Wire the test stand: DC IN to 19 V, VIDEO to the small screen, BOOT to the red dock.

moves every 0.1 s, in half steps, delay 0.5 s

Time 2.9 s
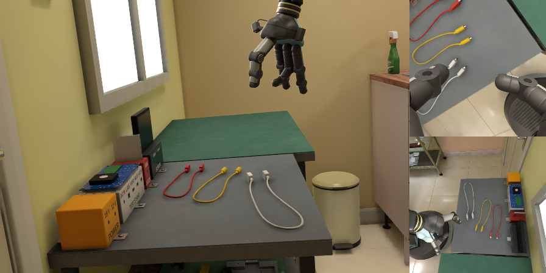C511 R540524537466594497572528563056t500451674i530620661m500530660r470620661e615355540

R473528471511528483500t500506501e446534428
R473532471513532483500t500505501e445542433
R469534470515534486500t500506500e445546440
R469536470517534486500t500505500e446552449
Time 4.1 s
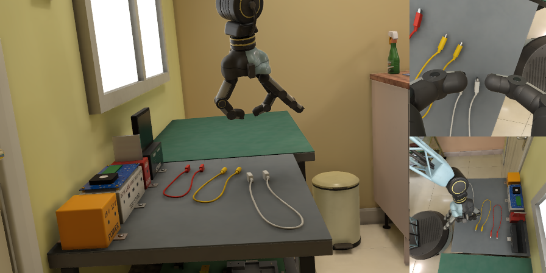C511 R525542521505596528599492508019t500476657i530619662m500518658r470619662e582376504

R477542481515518500500e474564469
R484534485508510500500e480550475
R492520491e492524485
R499506498501500502500e497506495
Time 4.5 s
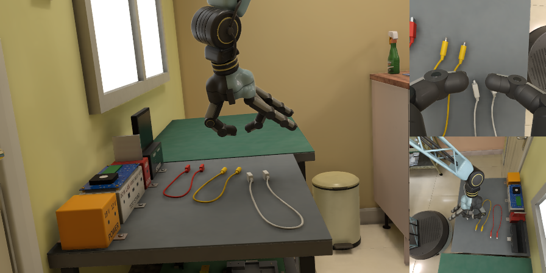C511 R518550515517590540598489483020t500477658i530623659m500520660r470623659e572391494

R500498500e500498500
Re500498500
hold
hold
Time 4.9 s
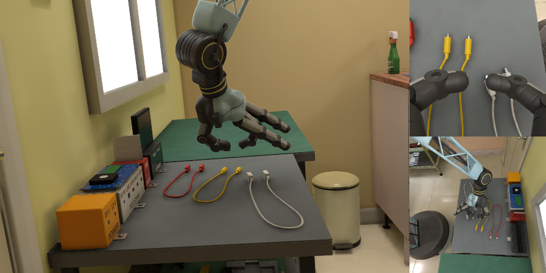C511 R514558512523586545595491470020t500477658i530624657m500520660r470624657e566405488

R502510509
R502528521
R504542535
R505548539
R505550539501500498500
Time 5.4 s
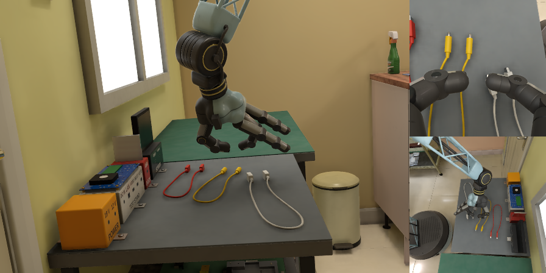C511 R514559512522586546595492470020t500477658i530624657m500520660r470624657e566406488

R504550535
R502546528
R504536516
R502522507
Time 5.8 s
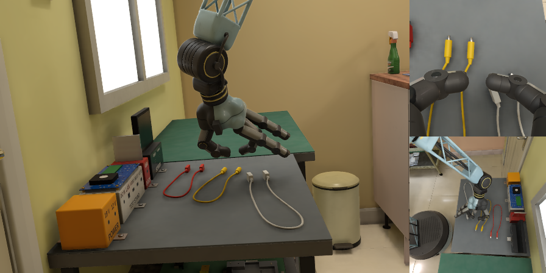C511 R514564516522586545595492470020t500477658i530624657m500520660r470624657e564409490

hold
R501508502498500499500
R501506502
Rt500499502
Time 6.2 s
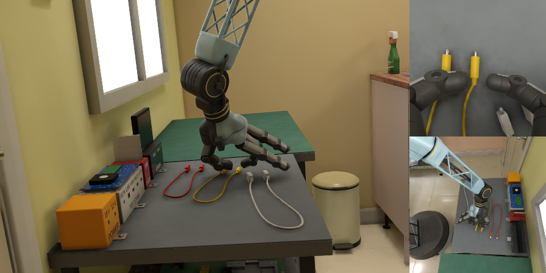C511 R515574523523586546595491470020t500477658i530624657m500520660r470624657e561418494

Rt500501502m500498500
Rt500504501m500495500
Rt500504501m500495500
Rt500504501m500495500
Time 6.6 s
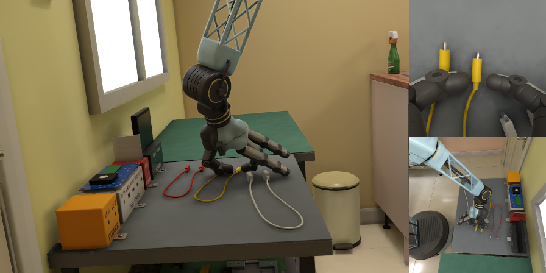C511 R515576523522586546595492470019t500478657i530624657m500520660r470624657e561419494

Rt500504501m500495500
Rm500495500
Rt500504500m500495500
Rt500504500m500499500
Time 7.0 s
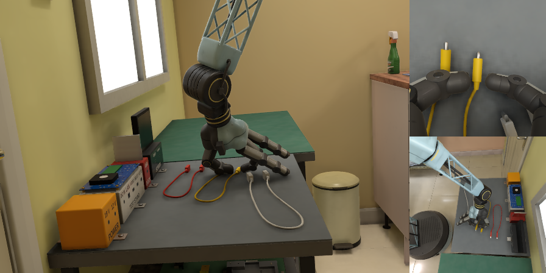C511 R515576524521587545595492470015t500480657i530624657m500518660r470624657e561419494

Rt500500499m500498499
Rt500505497i500497503m500490495r500497503
Rt500510494i500493506m500482489r500493506
Rt500514492m500477485
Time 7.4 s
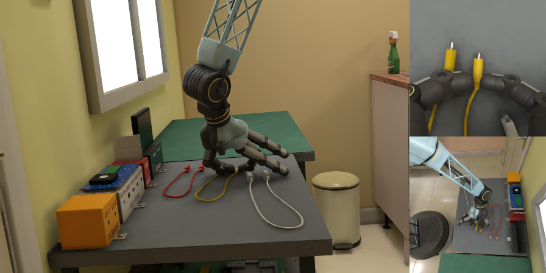C511 R515576524521587545595492470006t500484658i530624657m500512660r470624657e561419494

Ri500492506r500492506
Ri500492506r500492506
Rt500515491i500492506r500492506
Ri500492505m500477485r500492506
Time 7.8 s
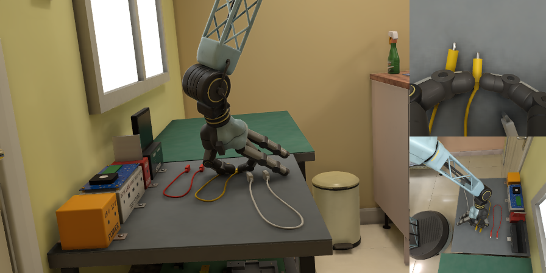C511 R515576524522587545595492470004t500484658i530624657m500512661r470624657e561419494

Ri500492505
Ri500492505r500492506
R502500501i500492505
R502488501e503490490
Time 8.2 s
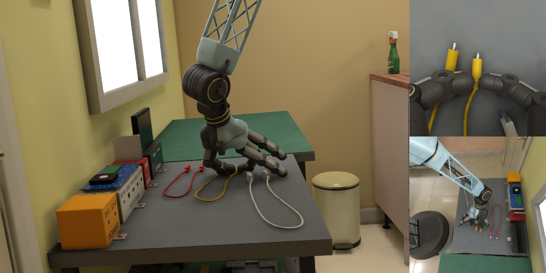C511 R515576524522586545595491470004t500484658i530615665m500511660r470618662e561420494

R498474499i500496502r500492506
R493462494r500492505
R492458491i500498501m500478486r500493504
R494462492t500511494i500497501m500483490
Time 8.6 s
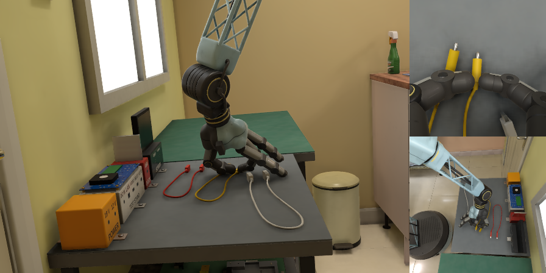C511 R515576524523587545595491470004t500484658i530606671m500511661r470617663e561420495

R495472494t500508496i500496502m500488493r500494503
R497486497i500497501r500494503
Ri500498501
Rr500495502
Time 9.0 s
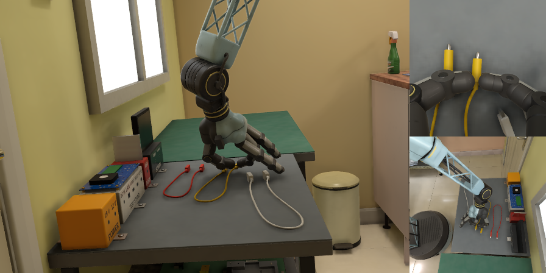C511 R514572523523586545595491470004t500484658i530599675m500511661r470609670e562416494

hold
R499496498500496500500
R495492490502490499500r500498501
R490488478504482495500
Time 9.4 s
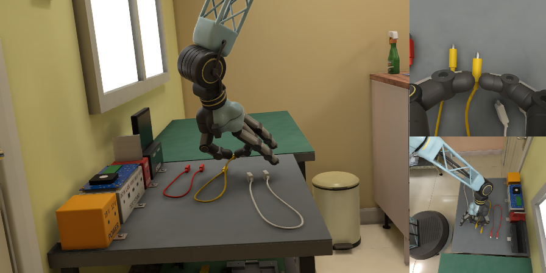C511 R514566522522586545595491470004t500484659i530596676m500511661r470601674e563411494

R484490468504472493500
R481492465504466493500t500509495m500487492
R480496461504464493500t500510494m500485491
R478496460504464493500t500511493m500482489
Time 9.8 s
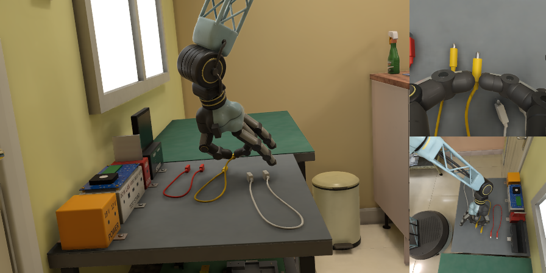C511 R513566522522586545595491471004t500484659i530595677m500511661r470596676e563411494

R479498458505464491500t500513492m500480487e503504455
R478498460505464491500t500514491m500478486
R479498458506464493500t500515490m500476484
R478500460506466493500
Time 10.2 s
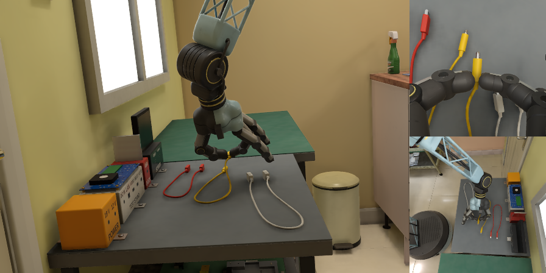C511 R510563515516584552599486492004t500484659i530595677m500511661r470595676e564411488

R477500458504466493500
R475500457504464493500
R477500458504464493500
R477500458504464493500
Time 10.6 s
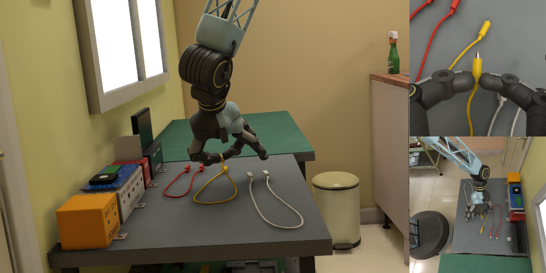C511 R505563507506581558596480518004t500484659i530595677m500511661r470595676e564412479

R475500457504464493500
R475500457504464493500
R476500455504464493500
R474500455504464493500e507504471
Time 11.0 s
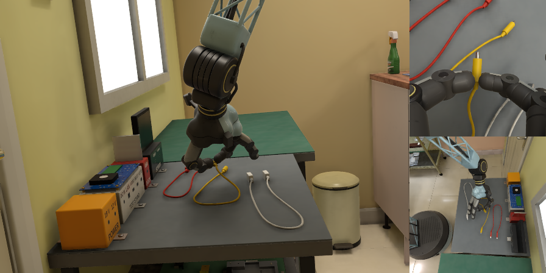C511 R499563498495579561587473541004t500484659i530595677m500511661r470595676e565413472

R473502457504466493500e505506475
R471502456504466493500e504506478
R471502458504464493500e505502483
R471502458504464493500e503506484
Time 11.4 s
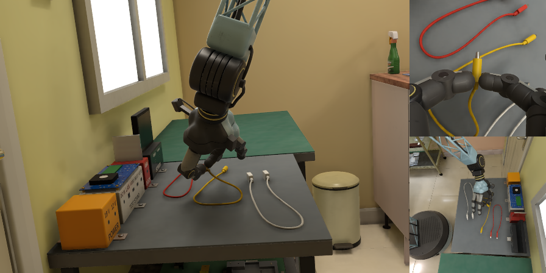C511 R494563490485578561574468559004t500484659i530595677m500511661r470595676e566413467

R469504455502464492500e501506488
R466504452502464492500
R462506451504464493500
R460508453504466493500
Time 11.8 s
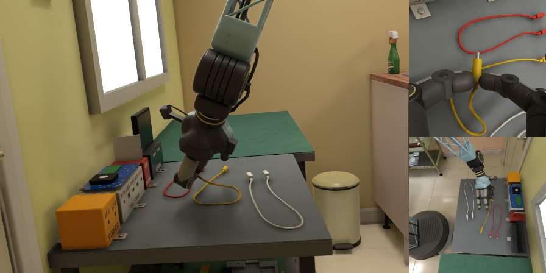C511 R488563480474577558554462575004t500484659i530595677m500511661r470595676e567415462

R454508453504468495500
R454508459501476496500
R459510471501488498500
R469508486500496500500
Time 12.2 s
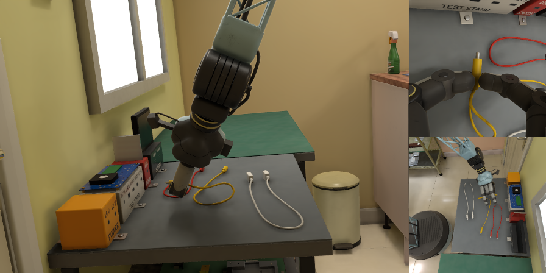C511 R480564469463578551526456586004t500484659i530595677m500511661r470595676e567416459

R485504494i500499500m500478485
Rt500513491m500480487r500499500
Rt500510494i500498500m500485491r500497501
Rt500508495m500488493r500498501
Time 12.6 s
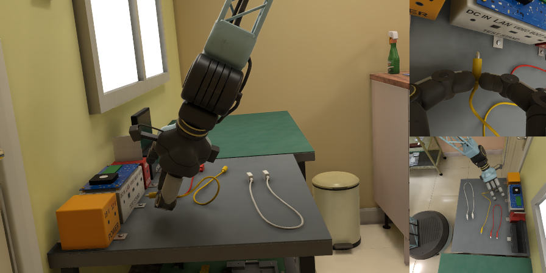C511 R471566460457578545507453588004t500484659i530595677m500511661r470595676e566421459

hold
Ri500501500r500501500
hold
hold
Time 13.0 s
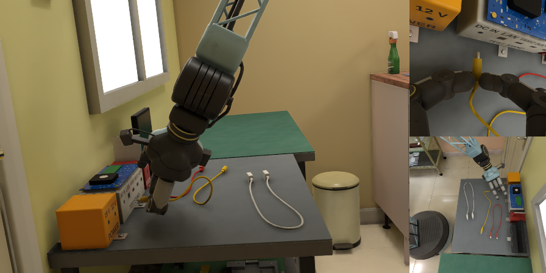C511 R467567459456578545506453588004t500484659i530594677m500511661r470594677e565425459

hold
hold
R489502503
R477504506499502502500
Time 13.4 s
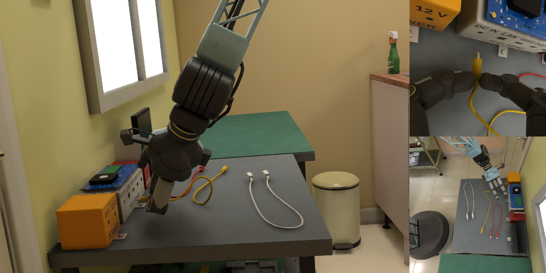C511 R467567459456578545506453588004t500484659i530593677m500511661r470593677e565425459

R473504507
R475502505
R482500505
R489500503498500501500
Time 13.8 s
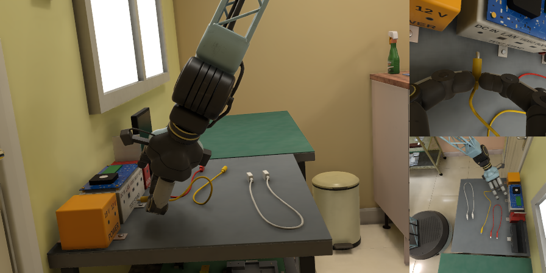C511 R467567459456578545506453588004t500484659i530594677m500511661r470594677e565425459

R492500500
R494500500
R493500502
R491500502i500501499m500487492r500501499
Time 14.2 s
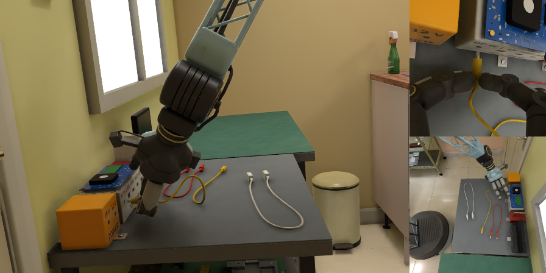C511 R462567460456578545508453588004t500484659i530594677m500511661r470594677e564429461

R489500501t500510494m500485491
R492500500t500511493m500483489
R496500501t500513492m500481488
Rt500514491m500479486
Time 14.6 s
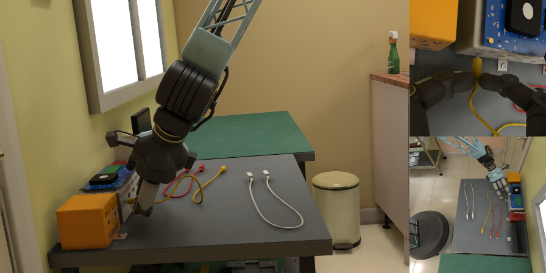C511 R460567460456578544508454589004t500484659i530594677m500511661r470594677e563430462

Rt500515490m500477484
hold
Rt500512493m500482489
Rt500504498m500493497
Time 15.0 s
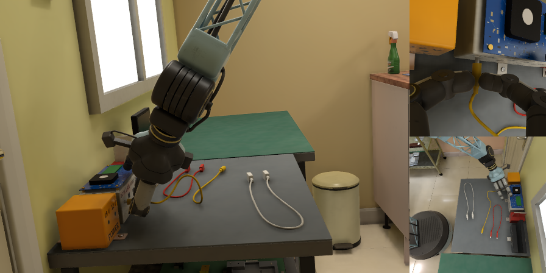C511 R459567460456578544508454589004t500484659i530594676m500511661r470594676e563431462

Rt500499500m500501500
hold
Rt500499500
Rt500498500i500504498m500503500r500504498
Rt500495499i500517491m500506499r500515492
Ri500520489m500506499r500520489
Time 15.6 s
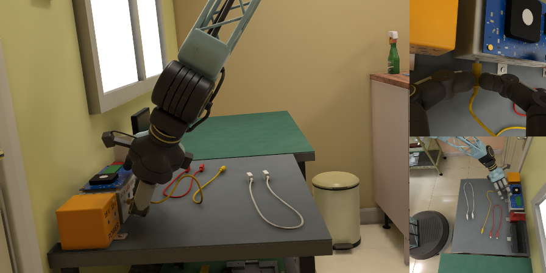C511 R459567460456578544508454589004t500484659i530594676m500511661r470595676e563431462

Rt500497499i500517490r500520488
Ri500514490r500516489
Ri500511492r500510492
Rr500506495
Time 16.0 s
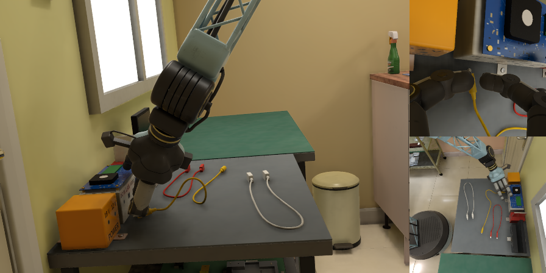C511 R459567460456578544508454589007t500483659i530596675m500513661r470596675e563432462

Ri500504496r500503497
Ri500502498r500502498
R502500501
R510502501r500504497
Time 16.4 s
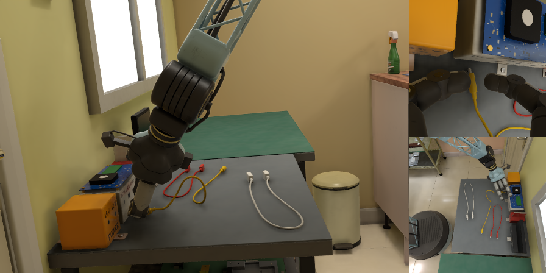C511 R459567460456578544508454589015t500479658i530618662m500518660r470620661e563432462

R516504501498502499500
R520508504496502501500r500503497
R519512506496500501500r500501499
R513510504496500499500
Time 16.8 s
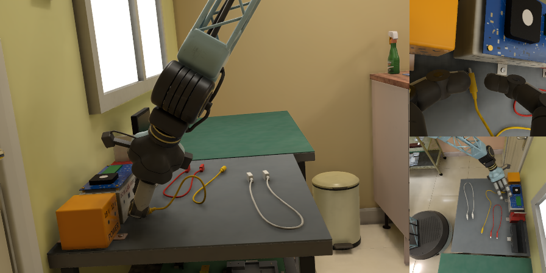C511 R459567460456578544508454589016t500479658i530624657m500518660r470622660e563432462

Rt500501500
hold
hold
R499504504487502496500t500498500m500502500e495492524
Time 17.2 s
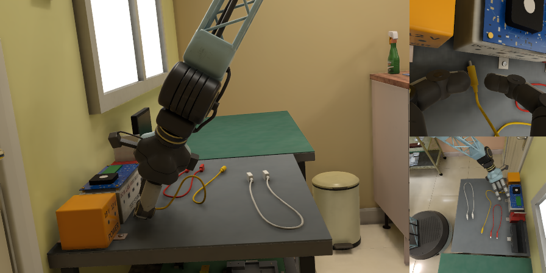C511 R462569461456579543509456589016t500479658i530625657m500518660r470625657e563430462

R500508506475504493500
R499506512468504488500m500502500
R499504510464502487500
R498506508462502487500t500499500
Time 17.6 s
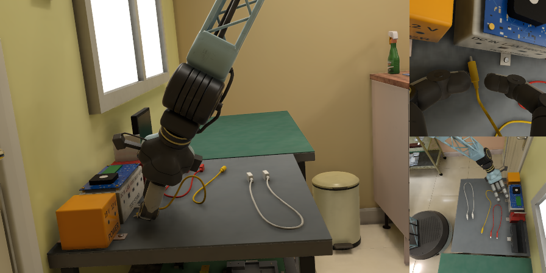C511 R463570461456579542508457590015t500480658i530625657m500518660r470625657e563429463

R500510508466504488500
R500520508477502493500
R501528504
R502520501
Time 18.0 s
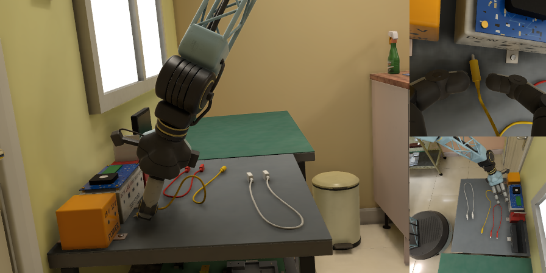C511 R463571462462588528509473596019t500478658i530625657m500520660r470625657e562427472

hold
R499500502
hold
Rt500502500m500498500
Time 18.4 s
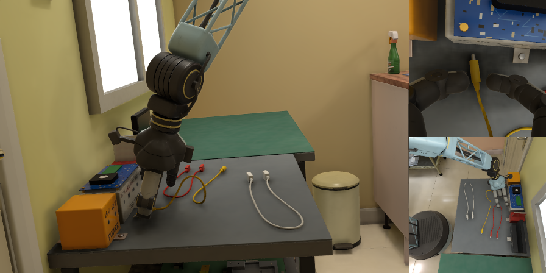C511 R463575463468594511509491599020t500478658i530625657m500520660r470625657e559429491

Rt500505500m500495500
Rm500495500
Rt500504500m500495500
Rt500503500m500495500
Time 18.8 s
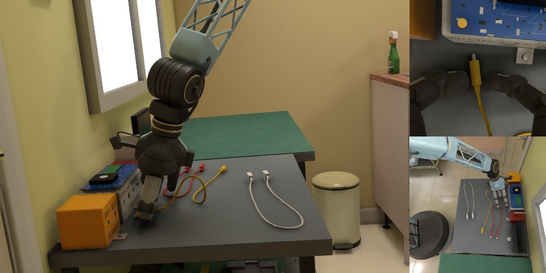C511 R463576463468594511509492599020t500477658i530625657m500520660r470625657e559431492

Rt500503500m500495500
Rt500501499i500499501m500496498r500499501
Rt500506495i500494505m500488492r500494505
Rt500511493i500493506m500481487r500493506
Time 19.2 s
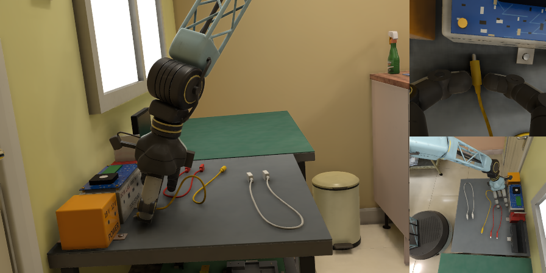C511 R463576463468594511509492599012t500481658i530625657m500516660r470625657e559431492

Rt500512492i500492506m500481487r500493506
Rt500513493i500492506m500480489r500492506
Ri500492506r500492506
Ri500492505r500492506
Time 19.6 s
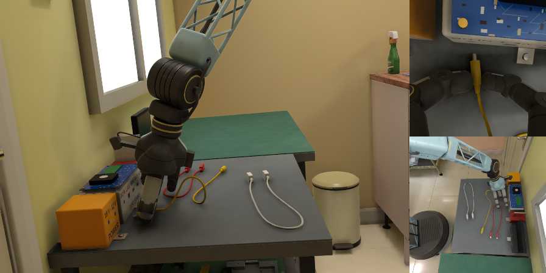C511 R463576463468594511509492599008t500482658i530624657m500513661r470625657e559431492

Rt500513493i500492505m500479488r500492505
Rt500514493i500492505r500492505
Ri500492505r500492505
Rt500514492i500492505r500492505
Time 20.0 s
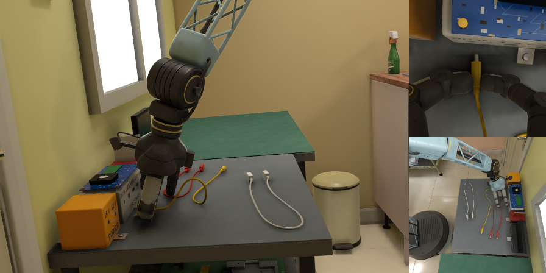C511 R463576463468594511509492599005t500483657i530615665m500512658r470615665e559431492

R501500498502500501500i500492504r500492505
R501492496509500505500
R502484494517500511500i500496502r500492505
R502482492527498514500i500497501r500492504
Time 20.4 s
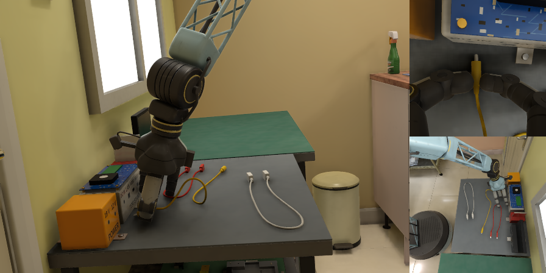C511 R463576463468594511509491599005t500483657i530607670m500511659r470612667e559431492

R500482492533498516500
R500486492534498518500r500495502e524498378
R500486492534500518500r500495502
R501484490533500516500
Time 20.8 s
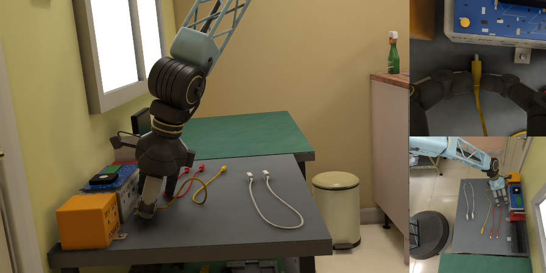C511 R463575463466593515509487599005t500484658i530597675m500512659r470605671e559430489

R500484492527500514500
R499488496516500509500
hold
hold
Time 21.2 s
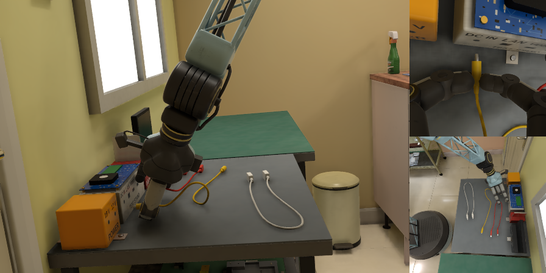C511 R463572462456583534510467594004t500484658i530594676m500511659r470598674e562427468

hold
hold
hold
hold
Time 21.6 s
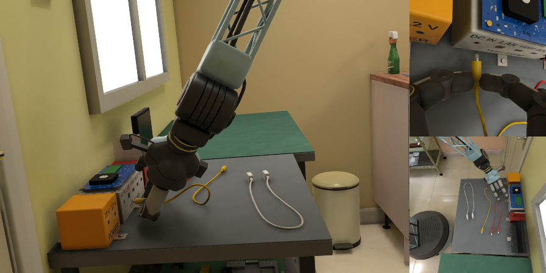C511 R463569461450573546513454588004t500484658i530594676m500511659r470596676e566429454

R496498501500502494500
R492498500499504489500
R487498500498506487500
R488498499497504489500
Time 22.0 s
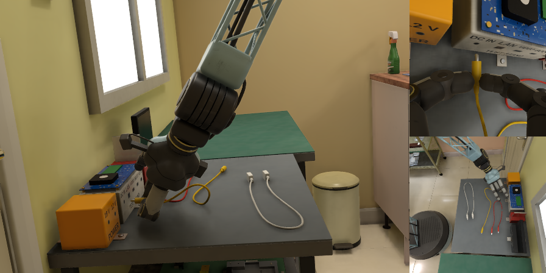C511 R463569461450573546514454588004t500484658i530594676m500511659r470595676e566430453

R489498501498502493500
R491498502
R491500502
R491498502
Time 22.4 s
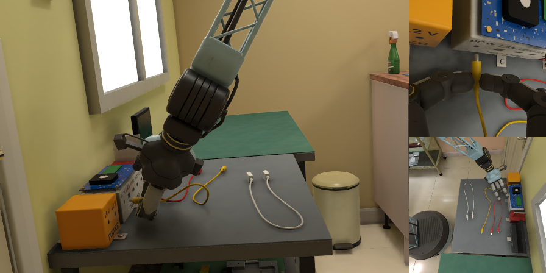C511 R462569461454575547513453587004t500484658i530594676m500511659r470595676e565431456

R493500502
R491500502
R491500502
R489498501
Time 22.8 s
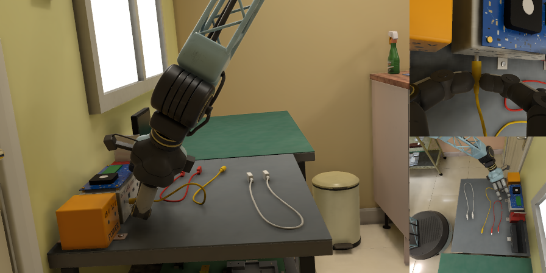C511 R460569461459578547512454588004t500484658i530594676m500511659r470595676e564433460

R491498502
hold
hold
R489500503
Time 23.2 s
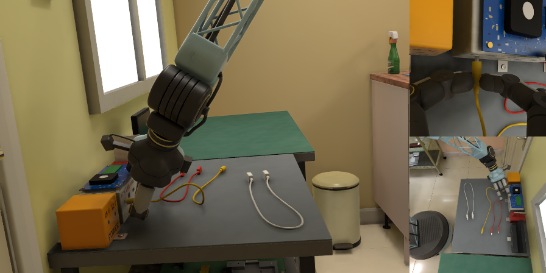C511 R459569461459578547512454588004t500484657i530594676m500512659r470595676e563434461

R484500504
R485498502
hold
hold
